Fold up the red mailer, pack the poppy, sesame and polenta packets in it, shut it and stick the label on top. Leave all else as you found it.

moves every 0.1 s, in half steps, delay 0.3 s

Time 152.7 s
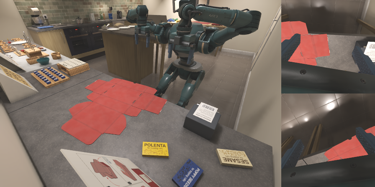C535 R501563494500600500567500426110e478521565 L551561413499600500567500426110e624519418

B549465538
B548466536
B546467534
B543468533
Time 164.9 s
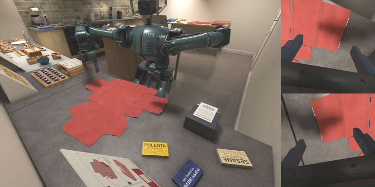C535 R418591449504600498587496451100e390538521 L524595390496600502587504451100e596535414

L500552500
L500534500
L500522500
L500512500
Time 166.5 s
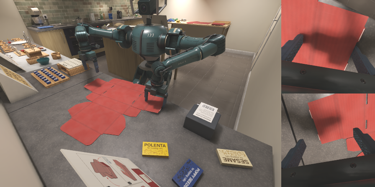C535 R418591449504600498587496451100e390538521 L521617392497600502587504452100e592541410

L482464511
L484470509
L506486496
L529504483
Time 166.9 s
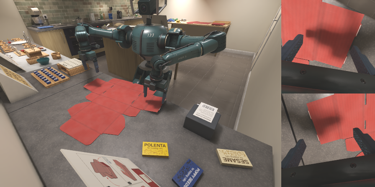C535 R418591449504600498587496451100e390538521 L519610393496600502587504452100e591538411

L535526480
L525540487
L510546494
L498542500e496506496
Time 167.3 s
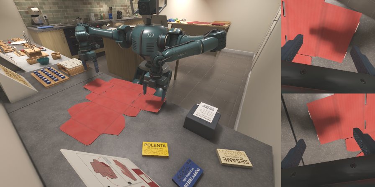C535 R418591449504600498587496451100e390538521 L521607392496600502587504452100e594538412

L486522509494500504500
L477498513488500507500
L477478515482500511500
L477468513477498513500
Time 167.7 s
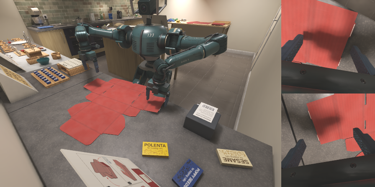C535 R418591449504600498587496451100e390538521 L523616391496600502587504452100e593541411

L477464513473498515500
L475468513471498515487
L479476513471498515500
L482484511473500515475
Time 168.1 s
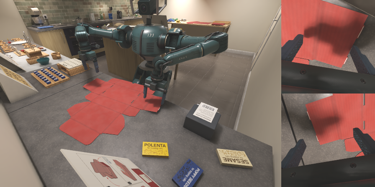C535 R418591449504600498587496451100e390538521 L517611394488598487587504452100e596539413

L490492504477500513500
L498498502480500511478
L500500500482500509500e512502505
L502500498482500509479
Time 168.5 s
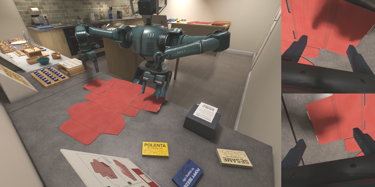C535 R418591449504600498587496451100e390538521 L513607396479592468587504452079e598538414

L504500496480500507500
L506502492480498507479
L504502490482500509500
L504502490482500509479
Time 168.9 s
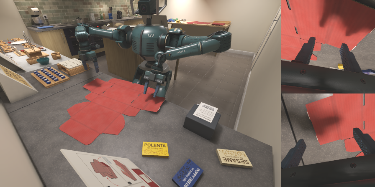C535 R418591449504600498587496451100e390538521 L513606396471584454587503451044e601540415

L503502488480500509500
L504502490482500507500
L504500494488500505500
hold
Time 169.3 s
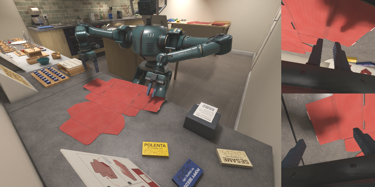C535 R418591449504600498587496451100e390538521 L514607393467575442587501451014e603544416

hold
L500500500500500500488
hold
hold
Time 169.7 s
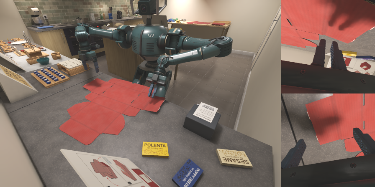C535 R418591449504600498587496451100e390538521 L515607392465569437587500451013e604545416

hold
hold
hold
R496520500 L504496498510500494515
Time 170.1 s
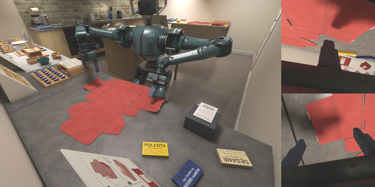C535 R418591449504600498587496451100e390538521 L515607392465569437587500451000e605545416

R492540500 L506490498522500489530
R492550502 L506486498526500489500e500470506
R492548500 L506486500526500489537
R494544500e498510500 L506488500525500487500
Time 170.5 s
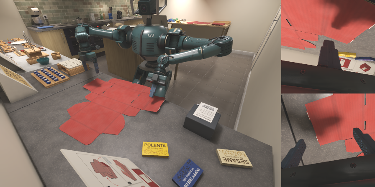C535 R417596449504600498587496451100e389540521 L516606392468575443587500451008e605543416

R494540500 L506488500525500487534
R496534500 L508490500526500489500
R498528500 L510492500525500487531
R500522500 L510496498527500487500
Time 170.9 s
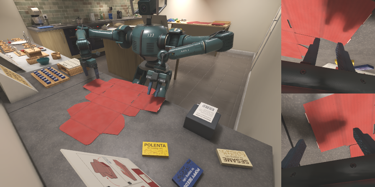C535 R416605449504600498587496451100e389543521 L517603392475587458587502451044e603538417

R502518500 L510500496529500487527
R502516498 L512508495531502485500
R502518498 L514516495531502483520
R500518500 L514528493531500483500
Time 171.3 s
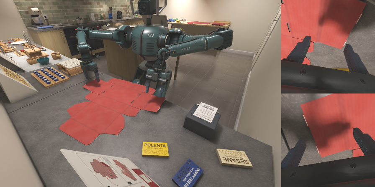C535 R415610449504600498587496451100e389544521 L519602392482595475588503452075e602536416

R500518500 L512540493527500487500e465508482
R502516498 L506544498516500491500e477508487
R502518498 L500544500e486510491
R502518500 L498544502500500500500
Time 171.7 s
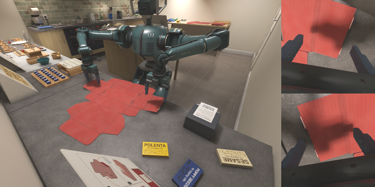C535 R416614449504600498587496451100e388546520 L522608390495600500588505452100e594537412

R502516500 L496540500
R500510500 L498524502
hold
L500500500
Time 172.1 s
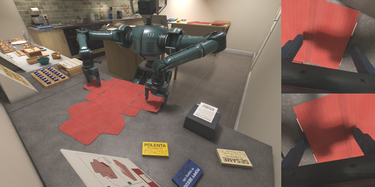C535 R416617449504600498587495451100e388547519 L521616391496600502588504452100e592539411

hold
R502500500
R506500498 L494500504
R510500494 L490500506
R514500491 L486500507
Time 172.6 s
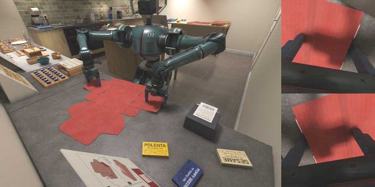C535 R416618449504600498587495451100e388548519 L521618391496600502588504452100e591540410

R514498493 L488498507
R510488496496500502500 L490488506498500502500
R510478496492498504500 L490476506494500504500
R514470491484500507500 L484470509486500509500
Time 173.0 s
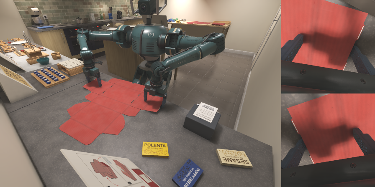C535 R418618448504600498587495451100e389548517 L519618392496600502587504452100e590540410

R520468489476500511500 L480470511479500513500
R527468485471502513500 L475470515473500517500e519480513
R533470482469502513488 L471472519471500519489
R533478482469500513500e502488502 L471478519471500519500
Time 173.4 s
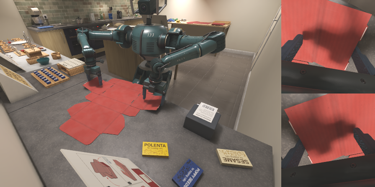C535 R420614447499600491587497451101e389545520 L517613393493600494588503452101e592538411

R529486485469500513472e500490504 L475488517473500519478
R520492491472500511500 L484494511477498515500
R510496496476500511475 L492496504479498513477
R504500498480500511500 L498498502480500511500
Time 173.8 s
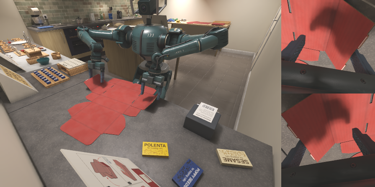C535 R424608444485594470587498452087e389542521 L512607395481594471587502451086e595535413

R502502500482500509478 L500502502482502511478
R498504500482500509500 L500502498482500509500
R496506498482500511478 L502502492482500509478
R490504496480502511500 L504502490482500509500
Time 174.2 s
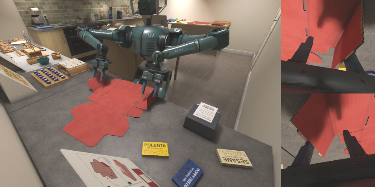C535 R426606443477586455588498452054e388544522 L511606396474586457588502452054e597537414

R488502497480502511477 L504502490480500511477e518534503
R488502499483500513500 L501502488480500509500
R490502498485500513500 L504502490482500509500
R494504498488500507500 L500500494488502507500
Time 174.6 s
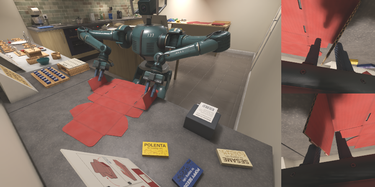C535 R425607443471579445587499452028e388546524 L512607395470579447588501452028e599539414

hold
R500504500
R500504500502500500488 L500500500500500500488
hold
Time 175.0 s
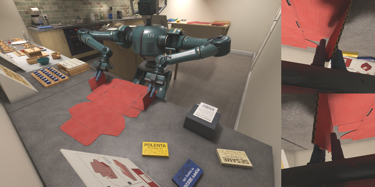C535 R422607443465569437587500451012e387549526 L513607393465570437587500451012e601544414

hold
hold
hold
hold
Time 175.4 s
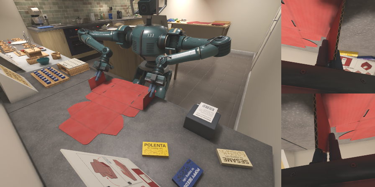C535 R423607442465570437587500451003e387549525 L512607393465570437587500451003e601544414

R500500500500498502500
hold
R498500500502498500500 L500500498502498498500
R494494498514500493500 L500494494512500491500
R490488496527502487500 L500486492525500483500
R488484497533502484500e506458492 L500480492531500479500
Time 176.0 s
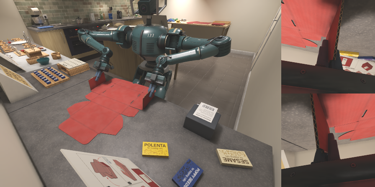C535 R423607442465570437587499451002e387549525 L512607393464570438587500451003e602545415

R488482497535502484500e509462482 L500480492531502479500
R488484495535502484500 L498482490531500479500
R486488495537500484500 L498484490531500477500
R486490495537500484500 L496486490531500477500
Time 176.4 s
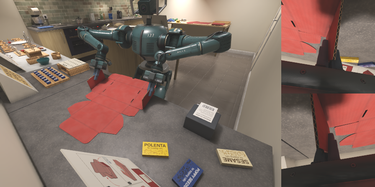C535 R421604441474583451587498451002e388544525 L512603392471583452587501451003e600539415

R486490495537500486500 L495488488531500477500
R486492495537500486500 L495490488533500476500
R486494495537500484500 L497490488533500476500
R486498495537498484500 L497494488533500476500
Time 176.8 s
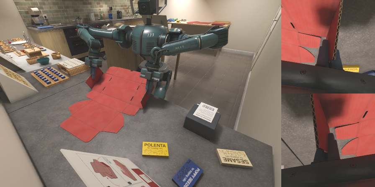C535 R419601439488596475587498450002e390539519 L510599390485596476587502451003e591533412

R486498495537498484500 L497496488531502477500e435494485
R486500493537498484500 L495498488531502477500e431496487
R486502495537498484500 L495500488531502477500
R488504497537498484500 L497504488533502476500
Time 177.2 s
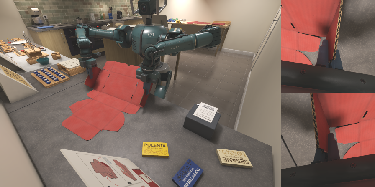C535 R418599437500600495587498450002e392539512 L508597388496600498587502452003e583532410

R488504497537496484500 L497504488533502476500
R488506497537496484500 L498506490531502477500
R488508497537496484500 L498508490531502477500
R488510497537496484500 L498510490531502477500
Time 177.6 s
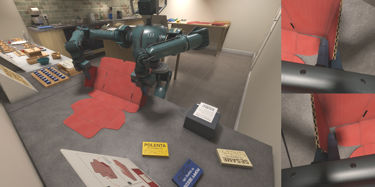C535 R416599435514597520586498449002e397541501 L506596386510597522588502452003e569534407

R490508498533496484500 L500512492529502479500
R492506502524496491500 L502510496519502485500
hold
hold
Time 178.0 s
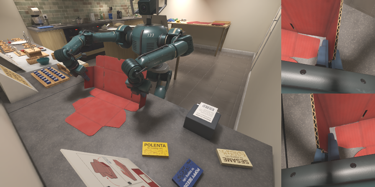C535 R414601433527585544587499450002e408548483 L504598384524585547588502453003e548543406

hold
L506502498
L500500500500500500500
hold
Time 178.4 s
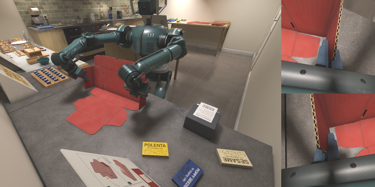C535 R414601433528583548587499450002e410549481 L504598384525583550588502453003e545545407

hold
hold
L500500500500500500500
hold
hold
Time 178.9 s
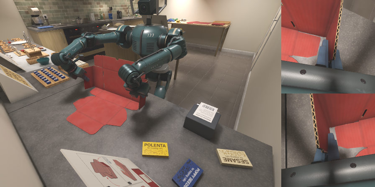C535 R414601433528583548587499450002e410549481 L504598384524583550589502454003e545545407

hold
L502502500500502500528
hold
hold
hold
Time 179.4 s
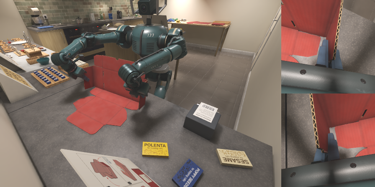C535 R414601433528583548587499451002e410549481 L504598384524583550589502455003e545545407

hold
hold
L498500500500500500503
L506472508494506498500
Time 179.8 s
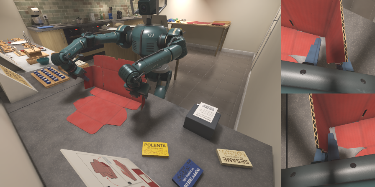C535 R414601434527583548587500451002e410549481 L504598384524583550589502454031e546545407

L517430521488506503507
L523398531482502507500
L522388535482500509505e573422515
L512390534483506513500e559428521
L503396532483514519506e551440522
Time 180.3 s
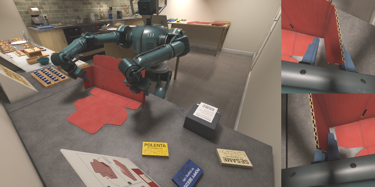C535 R413601434527583548587499451002e410549481 L506588387524586544587500451038e555535407

L495416524483526525500
L485440517485538531506
L477456513485544531500
R500500500 L473462513485548531506
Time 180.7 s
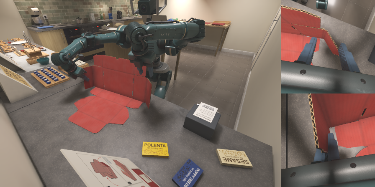C535 R414601434527583548587499451002e410549481 L508565394516594530583503445049e567522411

L471466517485550529500
L471472521485552525505e512490507
L469478527485552521500e506488508
L467482532485554517504
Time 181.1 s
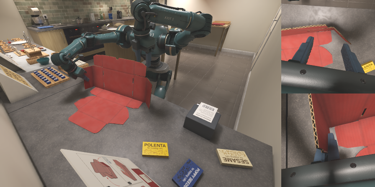C535 R414601434527583548587499451002e410549481 L503556397501599516558512420061e571520412

L468490534485554513500
L468496538482556509505
L468498542480556505500
L466500544480556505504e482490503
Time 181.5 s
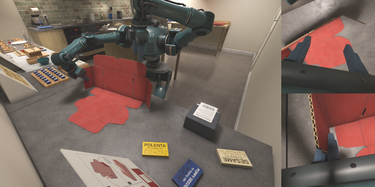C535 R414601434527583548587500451002e410549481 L498551402492599506526508404070e572519413

L464504542482556505500e482492503
L464508540482556505500
L467528530486544505500
L475552517492526502487
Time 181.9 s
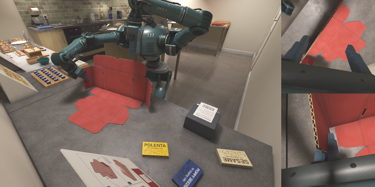C535 R414601434527583548587500451002e410549481 L489551412487599495479492403079e568517414

L482562505496512500500
L488556499498504500473
L492546494e498516492
L494540494500500502460e500512494
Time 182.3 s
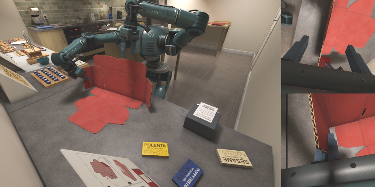C535 R414601434527583548587499451002e410549481 L483559417483598490453483413073e564521412

L496528498500500500460
L498512498500500500460
hold
hold
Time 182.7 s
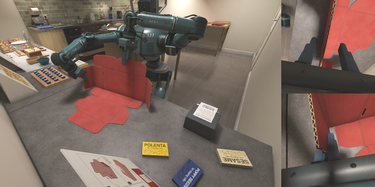C535 R414601434527583548587499451002e410549481 L481568417483598490452483414037e564524410

hold
hold
hold
hold
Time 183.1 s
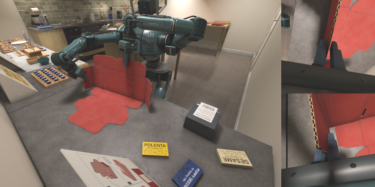C535 R414601434528583549587500451002e410549481 L481569416483598490452482414006e564524410

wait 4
L498498500
hold
hold
R500502500500500502528
hold
hold
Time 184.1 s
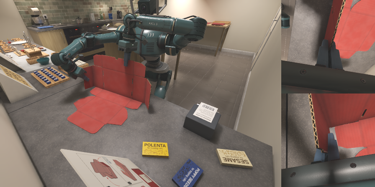C535 R414601434528583549587499451002e410549481 L481569416483598490452482414003e563524410

hold
hold
hold
R500498500500500500503
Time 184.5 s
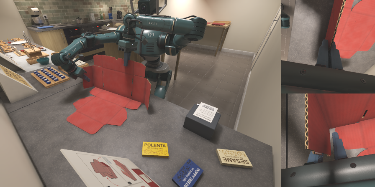C535 R414601434527583549587500451028e410549481 L481569416483598489452482414003e563524410

R506470508496500502500
R515424521488500507506
R519392531484500509500e463418564
R522384535482500509500e477404561 L502500502
R513388527480502507500e485418561
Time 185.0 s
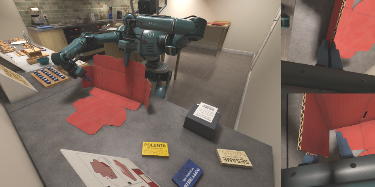C535 R414599434526584548587500451033e409547483 L481569416482598490452482414003e564524410

R499396516472502505493e485440561
R468426493462502502500
R434466463450504496486
R431506445452504494500 L507520514504500498500
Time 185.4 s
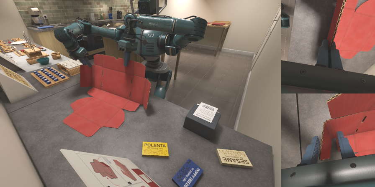C535 R418573441520592533587499451037e402527500 L481569416482598489452482414003e564524410

R455532444462506496492 L520550535508500496500
R477544445468506497500 L526574543510500496500
R484548447472508497494 L524590537510500496500e507534488
R481552445474508495500 L515610523510500496500e501542486
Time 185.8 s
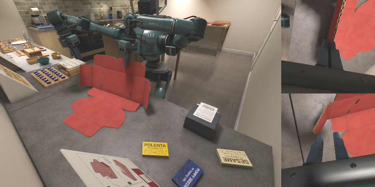C535 R407566435522597504586483452022e398528507 L481570418483598490452483414003e564525410

R484548447472506495493 L511602522508500496500e493538488
R484542449470506495500 L509596518508500496500
R484544449472508495500 L506594510
R488534461480506497500 L500572500516502491500
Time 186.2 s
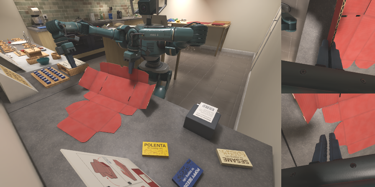C535 R403577422525595479582468453002e394536508 L486590426486599495452489413003e565533407

R493516482 L494534490529500485500
R498502496496500500500 L491508484539500478500
L491502484541500478500
L491504484541500478500
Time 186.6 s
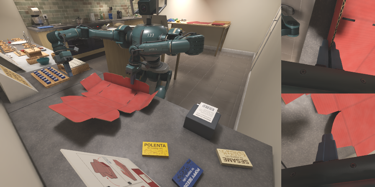C535 R400585413526589462579458456000e393542509 L487607427491599504451499413003e562542405

L491506484539498478500
L491508484539498478500e450528504
L491510484539500478500
L491510486539500478500
